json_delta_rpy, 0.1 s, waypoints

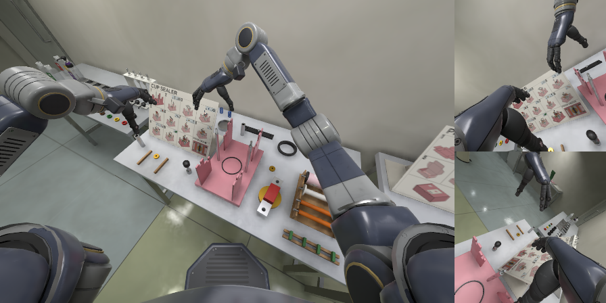R 580 51 1068, 0 0 -100, 9 100 0, 96, tips 15 -19 120, 21 112 121, 4 112 122, -13 113 118, -28 110 98. L 501 270 1095, 25 -6 -97, -93 25 -26, 96, tips 15 12 123, 21 -106 124, 4 -106 125, -13 -107 122, -28 -104 102. Base. Head 0 52. Camera 108 3 1413, 61 0 -79, 0 -100 0

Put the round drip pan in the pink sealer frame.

{"right": {"position": {"x": 0.3, "y": -1.0, "z": -0.3}, "rotation": {"roll": 0.0, "pitch": 0.1, "yaw": 0.0}, "thumb": {"thumb_x": 0.1, "thumb_y": 0.0, "thumb_z": -0.3}, "index": {"index_x": -0.1, "index_y": -0.4, "index_z": -0.2}, "middle": {"middle_x": -0.1, "middle_y": 0.4, "middle_z": 0.0}, "ring": {"ring_x": -0.1, "ring_y": 0.0, "ring_z": 0.0}, "little": {"little_x": 0.0, "little_y": -0.1, "little_z": 0.1}}, "left": {"position": {"x": 0.2, "y": -0.8, "z": 0.1}, "rotation": {"roll": 0.2, "pitch": -0.1, "yaw": -0.1}}, "base": {"forward": 72.4, "left": -5.3, "turn_left": -0.3}, "head": {"pan": -0.2, "tilt": -0.1}}
